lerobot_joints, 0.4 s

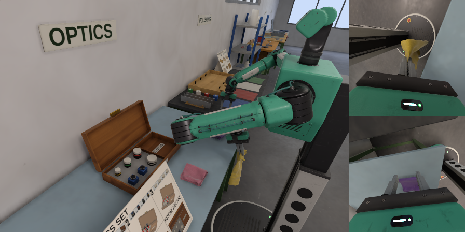R joints 93 78 -124 116 -98 56 -52, 432 -412 138, 1 14 -99, -100 0 -1, 50. L joints 67 23 -111 128 -102 73 17, 210 45 121, -41 0 -91, 91 0 -41, 3. Torso joints 772. Base. Camera 155 1039 829, 38 -79 -48, -88 -46 6
{"right_j1.pos": 92.9, "right_j2.pos": 77.9, "right_j3.pos": -124.3, "right_j4.pos": 115.8, "right_j5.pos": -97.8, "right_j6.pos": 56.1, "right_j7.pos": -52.1, "right_grip.pos": 45, "left_j1.pos": 67.5, "left_j2.pos": 23.1, "left_j3.pos": -111.5, "left_j4.pos": 128.2, "left_j5.pos": -102.2, "left_j6.pos": 72.6, "left_j7.pos": 16.8, "left_grip.pos": 2, "t1.pos": 771.9, "forward.pos": 0.0, "left.pos": 0.0, "turn_left.pos": 0.0}

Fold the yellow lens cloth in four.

{"right_j1.pos": 92.9, "right_j2.pos": 77.9, "right_j3.pos": -124.3, "right_j4.pos": 115.8, "right_j5.pos": -97.8, "right_j6.pos": 56.1, "right_j7.pos": -52.1, "right_grip.pos": 45, "left_j1.pos": 67.6, "left_j2.pos": 23.4, "left_j3.pos": -112.7, "left_j4.pos": 123.7, "left_j5.pos": -106.9, "left_j6.pos": 72.0, "left_j7.pos": 13.7, "left_grip.pos": 0, "t1.pos": 771.9, "forward.pos": 0.2, "left.pos": 0.0, "turn_left.pos": 0.0}
